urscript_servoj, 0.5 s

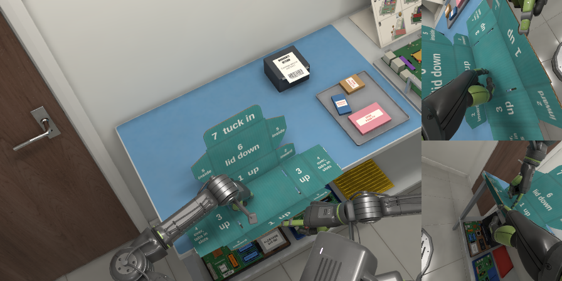R joints 69 52 -83 135 57 -50 25, 345 -47 847, 6 13 -99, 45 88 14, 0, tips 32 82 89, 28 141 100, 5 40 64, -10 37 59, -22 37 54. L joints 86 46 -84 112 74 -78 7, 459 162 881, 0 38 -92, -56 76 32, 0, tips 32 -78 94, 25 -126 113, 6 -40 64, -10 -37 59, -22 -37 55. Torso joints 334. Base. Camera -195 181 2231, 56 -1 -83, -20 -97 -13
servoj([1.2097, 0.9074, -1.4516, 2.3522, 0.9915, -0.8704, 0.4405]) # right
rq_move(255) # right
set_thumb([0.032, 0.082, 0.089]) # right
set_index([0.028, 0.141, 0.100]) # right
set_middle([0.005, 0.040, 0.064]) # right
set_ring([-0.010, 0.037, 0.059]) # right
set_little([-0.022, 0.037, 0.054]) # right
servoj([1.4968, 0.7995, -1.4613, 1.9488, 1.2926, -1.3592, 0.1211]) # left
rq_move(255) # left
set_thumb([0.032, -0.078, 0.094]) # left
set_index([0.025, -0.126, 0.113]) # left
set_middle([0.006, -0.040, 0.064]) # left
set_ring([-0.010, -0.037, 0.059]) # left
set_little([-0.022, -0.037, 0.055]) # left
set_torso([0.334])
set_base([0.000, 0.000, 0.0000])

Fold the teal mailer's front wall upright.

servoj([1.5003, 0.6645, -1.4523, 2.1272, 1.3751, -1.2795, 0.4648]) # right
set_index([0.017, 0.151, 0.086]) # right
set_ring([-0.010, 0.038, 0.059]) # right
set_little([-0.022, 0.038, 0.054]) # right
servoj([1.4966, 0.7740, -1.4820, 1.9288, 1.2967, -1.3896, 0.1162]) # left
set_thumb([0.033, -0.078, 0.094]) # left
set_index([0.032, -0.116, 0.119]) # left
set_base([0.000, 0.000, 0.0006])
